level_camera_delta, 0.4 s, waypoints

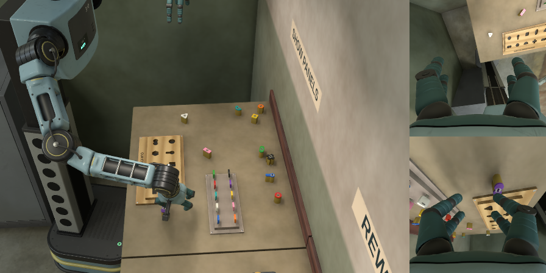R -97 1181 961, 8 91 41, -98 0 18, 51, tips 19 -34 131, 19 34 131, -19 34 131, -19 -34 131. L -96 811 1510, 0 100 0, -17 0 -99, 112, tips 19 66 131, 19 -66 131, -19 -66 131, -19 66 131. Base. Camera 1255, 0 68 73, 100 1 0

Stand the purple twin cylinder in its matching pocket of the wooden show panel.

R458504518501498500501t500500500i500500500m500500500r500500500 L499499500500500500500 B500500500
